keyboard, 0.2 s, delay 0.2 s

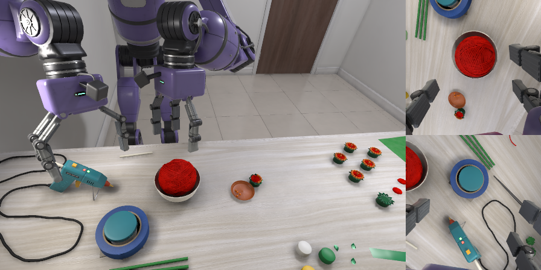R -203 338 307, 14 93 -35, -72 -14 -68, 124. L -39 352 402, 0 96 -27, -58 22 79, 111. Camera 514, 3 65 76, 100 -5 0

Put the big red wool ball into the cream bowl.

L> d1 r1 w2
